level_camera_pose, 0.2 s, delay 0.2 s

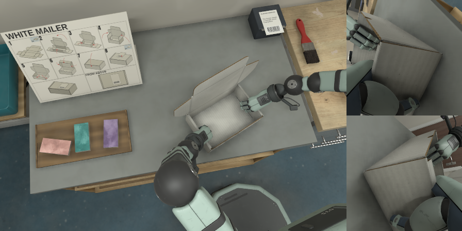R 286 984 358, -28 92 26, -83 -10 -55, 5, tips 11 30 103, 17 47 104, 3 48 103, -11 49 102. L 92 987 237, -21 93 29, -87 -4 -50, 4, tips 13 -30 104, 18 -47 104, 3 -47 104, -10 -46 102. Base. Camera 1006, -1 95 31, 100 1 0
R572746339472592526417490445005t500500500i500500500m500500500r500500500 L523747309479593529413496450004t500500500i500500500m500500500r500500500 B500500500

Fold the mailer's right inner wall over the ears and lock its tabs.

R572752340472593525417490445000t503513496i500495498m500498499r500499500 L523747310479593529413496450000t500477489i498513494m501507496r501504499
